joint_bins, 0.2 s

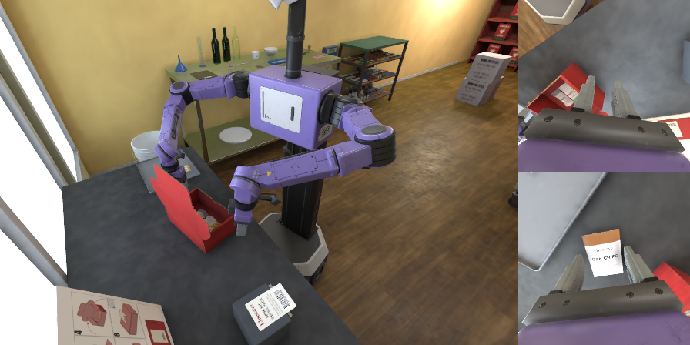R joints 81 55 78 97 -73 -85 33, 503 -269 23, 0 0 -100, -59 81 0, 68. L joints 103 43 67 93 -50 -81 16, 538 164 137, -1 -18 -98, 79 60 -12, 32. Torso joints 765. Base. Camera 908 563 763, -60 -52 -61, -65 76 -2

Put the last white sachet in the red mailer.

127 127 127 126 127 130 127 183 128 128 128 128 128 128 128 87 128 128 128 128
